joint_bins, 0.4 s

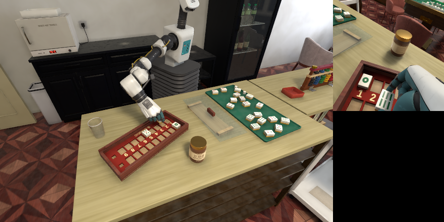R joints 43 70 63 86 -85 -10, 475 -624 83, -4 38 -92, 99 -9 -8, 21, tips 15 22 124, 15 71 125, 7 44 63, -10 43 56, -22 42 51. Torso joints 203. Base. Camera 981 -1041 611, -59 54 -60, 69 72 -3

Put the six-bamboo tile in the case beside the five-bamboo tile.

128 128 129 128 128 129 14 128 128 128 128 128 128 128 128 128 128 128 128 128 128 128 128 102 72 137
